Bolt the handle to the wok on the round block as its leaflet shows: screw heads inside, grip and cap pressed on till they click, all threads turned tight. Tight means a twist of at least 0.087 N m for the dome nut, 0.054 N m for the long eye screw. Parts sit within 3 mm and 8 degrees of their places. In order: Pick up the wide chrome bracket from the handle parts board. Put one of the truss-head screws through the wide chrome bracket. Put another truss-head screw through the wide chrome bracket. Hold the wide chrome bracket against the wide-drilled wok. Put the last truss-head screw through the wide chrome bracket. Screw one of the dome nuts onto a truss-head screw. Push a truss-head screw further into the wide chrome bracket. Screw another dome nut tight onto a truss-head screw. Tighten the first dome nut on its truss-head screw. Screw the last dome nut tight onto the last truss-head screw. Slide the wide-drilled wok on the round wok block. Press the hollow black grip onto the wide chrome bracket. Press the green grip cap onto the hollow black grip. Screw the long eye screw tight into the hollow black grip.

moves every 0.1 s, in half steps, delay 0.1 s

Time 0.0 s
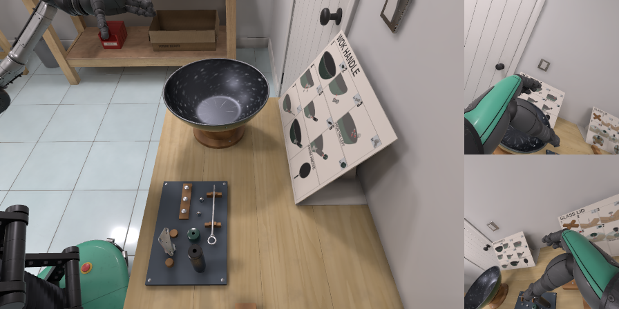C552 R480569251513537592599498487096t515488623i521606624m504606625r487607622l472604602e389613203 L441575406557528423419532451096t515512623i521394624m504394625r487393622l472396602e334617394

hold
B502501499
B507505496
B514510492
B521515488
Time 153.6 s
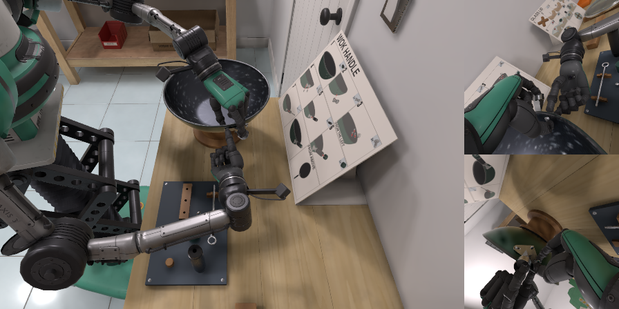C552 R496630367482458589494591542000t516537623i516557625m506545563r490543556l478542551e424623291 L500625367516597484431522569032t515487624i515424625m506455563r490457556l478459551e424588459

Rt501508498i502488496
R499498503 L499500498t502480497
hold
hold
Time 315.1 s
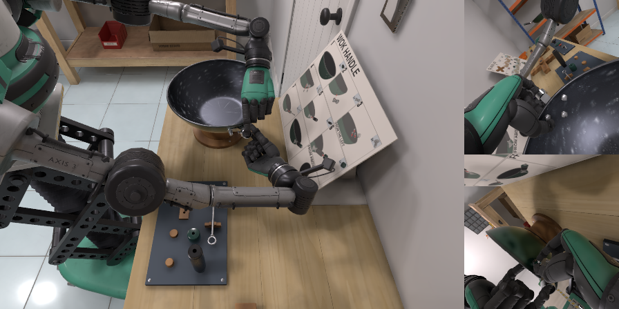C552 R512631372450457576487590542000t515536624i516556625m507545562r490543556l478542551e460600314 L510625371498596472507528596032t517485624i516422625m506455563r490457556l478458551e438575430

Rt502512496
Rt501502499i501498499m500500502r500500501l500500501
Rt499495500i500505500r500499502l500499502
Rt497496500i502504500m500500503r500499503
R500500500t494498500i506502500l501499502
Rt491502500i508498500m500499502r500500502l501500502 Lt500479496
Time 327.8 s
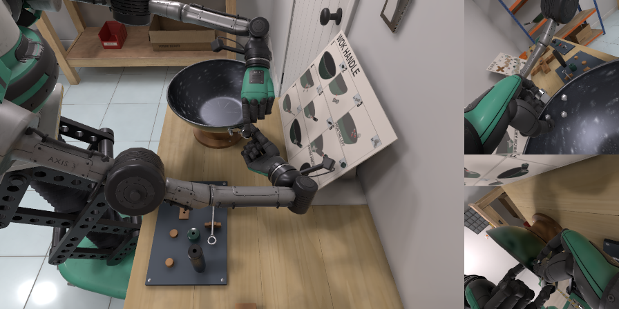C552 R512631372450457576487590542000t515536625i516557625m506544567r490540559l479540554e460600314 L510625371498596472507528596032t517485624i516422625m506455563r490457556l478458551e438575430

Rm500500497l500500498
Ri502492497m500500497r499501498l500501498
Rt502512496m500501498r499501499
Ri501491497
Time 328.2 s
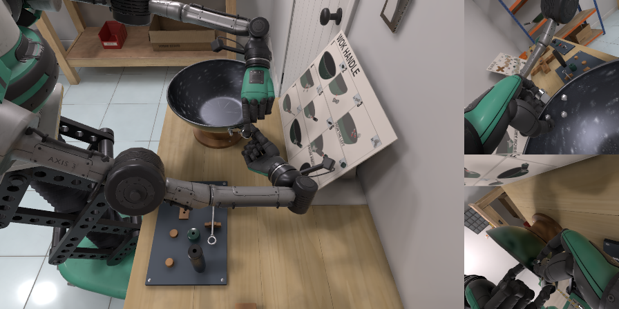C552 R512631372450457576487590542000t514536625i516557625m507545564r490541557l479541551e460600314 L510625371498596472507528596032t517485624i516422625m506455563r490457556l478458551e438575430

Ri501491497r500502499
hold
Ri502490497
Rt503512496
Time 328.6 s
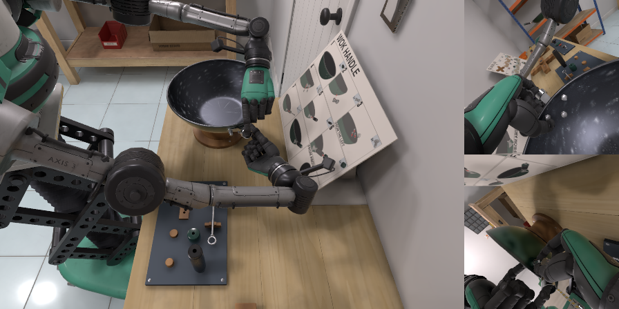C552 R512631372450457576487590542000t514536624i517557625m507545563r490543556l478542551e460600314 L510625371498596472507528596032t517485624i516422625m506455563r490457556l478458551e438575430

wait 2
Rt501509497i501491497m500500501r500500501l500500501
Rt500498500i501502500m500500502
Rt499496500i501505500m500500503r500499502l500499502
Rt496497500i504504500r500499502l501499502
Rt493501500i507500500m500500502r500499502l501499502
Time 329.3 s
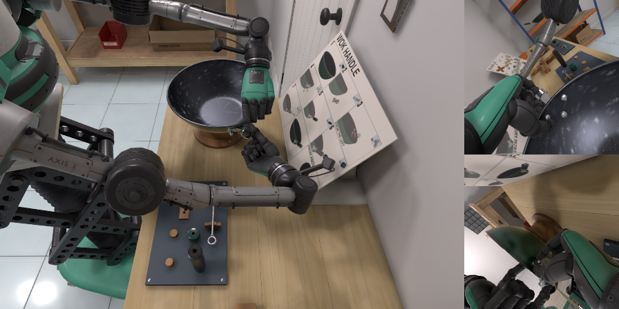C552 R512631372450457576487590542004t514533625i518559625m507545565r490543557l478541552e460600314 L510625371498596472507528596032t517485624i516422625m506455563r490457556l478458551e438575430

Rt490504500i508496500m500500502r500500502
Rt492506500i507494500l500500501
Rt499507499i502493499m500500502r500500501l500500501
Rt505510499i497491498r500500501l500500501
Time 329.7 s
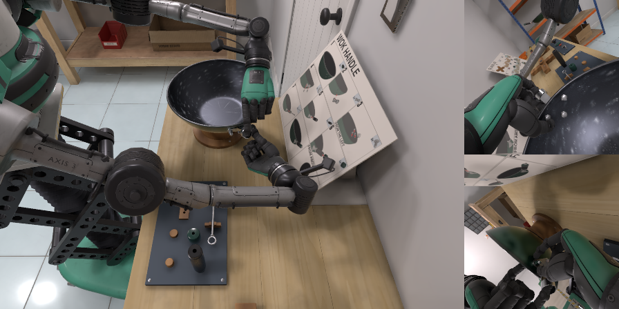C552 R512631372451457576487590542001t505535625i526557626m507545567r490542560l479540554e460600314 L510625371498596472507528596032t517485624i516422625m506455563r490457556l478458551e438575430

Rt509512498i494489497
Rt511507499i495493498r500500501
Rl501500501
Rm500500501
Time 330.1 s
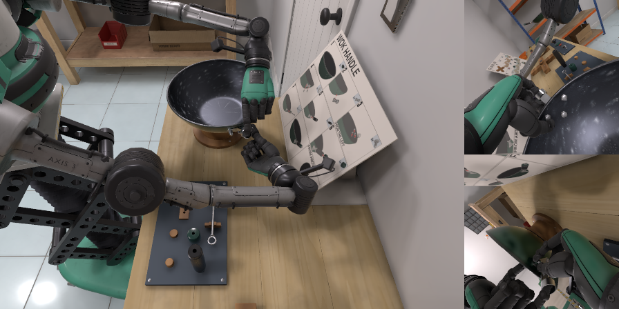C552 R512631372451457576487590542000t508540625i523552626m507545569r490542561l478540555e460600314 L510625371498596472507528596032t517485624i516422625m506455563r490457556l478458551e438575430

Rt509508497i497493496
Rt510510497i497492496
Rt510511496i497491496
Rt509512496i497490496r500500501
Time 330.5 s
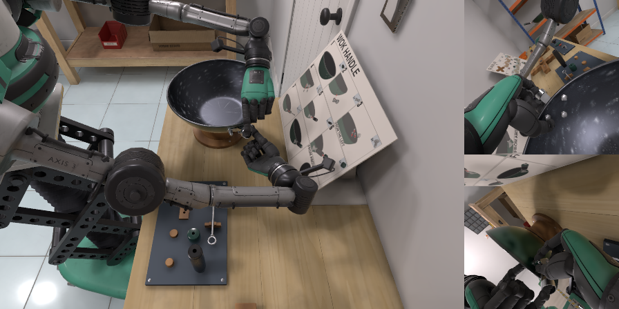C552 R512631372450457576487590542000t510538625i521554625m507545569r490542561l479540555e460600314 L510625371498596472507528596032t517485624i516422625m506455563r490457556l478458551e438575430

hold
hold
Rt503500499i499501500
Rt502497499i499504500
